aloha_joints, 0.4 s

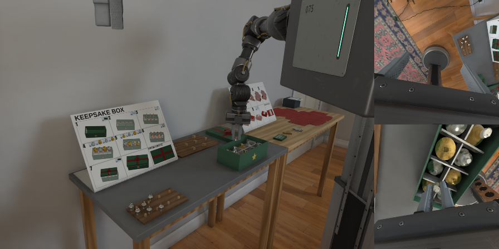R joints 46 95 -113 122 -27 -26 23, 146 -527 119, 0 0 -100, -98 22 0, 16. L joints 129 6 -116 73 -84 43 150, 570 118 574, 1 0 -100, 0 -100 0, 110. Torso joints 879. Base. Camera 484 586 546, -9 -95 -31, -100 9 3
[2.258, 0.105, -2.021, 1.265, -1.462, 0.749, 2.614, 1.00, 0.811, 1.654, -1.965, 2.129, -0.466, -0.446, 0.402, 0.15, 0.879, 0.000, 0.000, 0.000]

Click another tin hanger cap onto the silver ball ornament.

[2.258, 0.102, -2.024, 1.261, -1.463, 0.752, 2.610, 1.00, 0.782, 1.766, -2.175, 1.956, -0.188, -0.243, 0.260, 0.00, 0.879, 0.000, 0.000, 0.000]
